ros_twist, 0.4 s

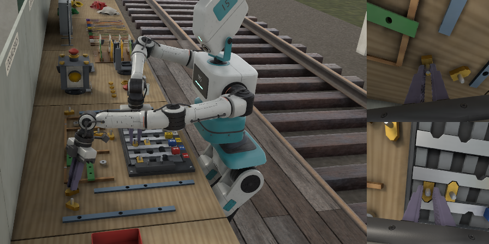R 432 24 47, 0 0 -100, -100 3 0, 22. L 713 302 34, 26 13 -96, -45 89 0, 12. Base. Camera 729 1620 953, -27 -85 -44, -96 27 7

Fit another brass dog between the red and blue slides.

right_twist: {linear: {x: 0.000, y: 0.000, z: 0.012}, angular: {x: 0.00, y: 0.00, z: 0.00}}
right_gripper: {position: 0.022}
left_twist: {linear: {x: 0.000, y: 0.000, z: 0.017}, angular: {x: 0.00, y: 0.00, z: 0.00}}
left_gripper: {position: 0.000}
cmd_vel: {linear: {x: 0.000, y: 0.000}, angular: {z: 0.000}}
